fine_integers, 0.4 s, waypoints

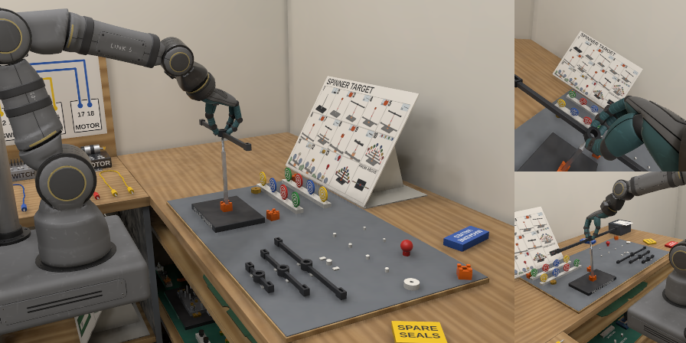R 409 104 218, 4 28 -96, 100 -3 3, 14, tips 13 25 104, 20 53 105, 5 51 105. Base. Camera -5 -1045 487, 38 88 -29, 91 -41 -4
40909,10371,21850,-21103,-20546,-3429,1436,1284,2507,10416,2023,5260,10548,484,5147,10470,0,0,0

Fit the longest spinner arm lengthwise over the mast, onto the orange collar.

40968,10410,12105,-21115,-20563,-3437,15,1546,4154,9894,1844,4267,10247,532,4498,10173,-2,-3,0
